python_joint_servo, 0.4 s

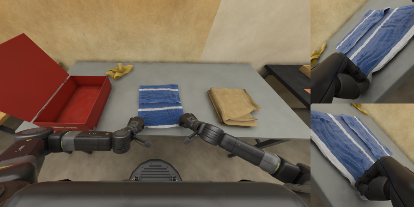R joints 12 55 -48 131 9 -53 47, 355 -159 17, 18 8 -98, 90 39 20, 0, tips 14 47 123, 22 49 125, 5 47 125, -13 47 122, -28 49 110. L joints 45 43 -92 132 -5 -77 82, 335 81 17, 19 -5 -98, -95 25 -20, 0, tips 15 -42 124, 21 -48 125, 3 -50 126, -12 -47 121, -28 -49 109. Torso joints 316. Base. Head 0 52. Camera 75 0 599, 60 0 -80, 0 -100 0
right.servo_j([0.208, 0.953, -0.845, 2.279, 0.154, -0.926, 0.820])
right.gripper.move(0.000)
right.move_thumb(0.014, 0.047, 0.123)
right.move_index(0.022, 0.049, 0.125)
right.move_middle(0.005, 0.047, 0.125)
right.move_ring(-0.013, 0.047, 0.122)
right.move_little(-0.028, 0.049, 0.110)
left.servo_j([0.788, 0.759, -1.606, 2.300, -0.091, -1.349, 1.425])
left.gripper.move(0.000)
left.move_thumb(0.015, -0.042, 0.124)
left.move_index(0.021, -0.048, 0.125)
left.move_middle(0.003, -0.050, 0.126)
left.move_ring(-0.012, -0.047, 0.121)
left.move_little(-0.028, -0.049, 0.109)
torso.move(0.316)
base.move(0.000, 0.000, 0.000)
head.move(0.001, 0.900)

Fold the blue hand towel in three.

right.servo_j([0.225, 0.949, -0.848, 2.281, 0.177, -0.956, 0.815])
right.move_thumb(0.020, 0.084, 0.100)
right.move_index(0.018, 0.026, 0.113)
right.move_middle(0.005, 0.035, 0.118)
right.move_ring(-0.013, 0.048, 0.122)
left.servo_j([0.793, 0.762, -1.601, 2.299, -0.075, -1.347, 1.421])
left.move_thumb(0.021, -0.082, 0.100)
left.move_index(0.018, -0.025, 0.113)
left.move_middle(0.005, -0.036, 0.118)
head.move(0.001, 0.898)
